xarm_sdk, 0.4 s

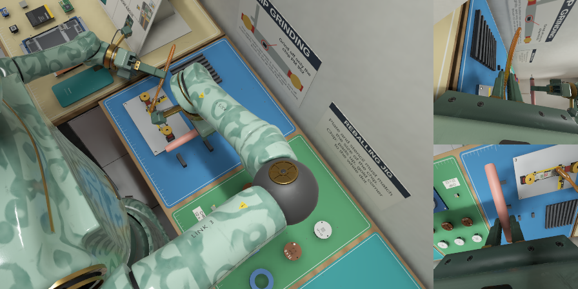R 387 39 142, 7 0 -100, 0 100 0, 19. L 401 266 60, 64 -75 -15, -18 -35 92, 9. Base. Camera 189 -283 990, 23 29 -93, 84 -55 3
right.set_servo_cartesian([386.8, 39.0, 142.2, 179.8, 4.0, 179.7])
right.set_gripper_position(144)
left.set_servo_cartesian([401.4, 265.8, 60.0, 99.5, -21.1, 37.0])
left.set_gripper_position(69)
base.move(0.0, 0.0, 0.0)

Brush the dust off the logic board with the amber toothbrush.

right.set_servo_cartesian([387.6, 39.5, 142.0, 179.8, 3.9, 179.7])
right.set_gripper_position(1)
left.set_servo_cartesian([404.3, 275.3, 58.2, 100.2, -22.2, 36.8])
left.set_gripper_position(0)
base.move(0.0, -0.1, 0.0)
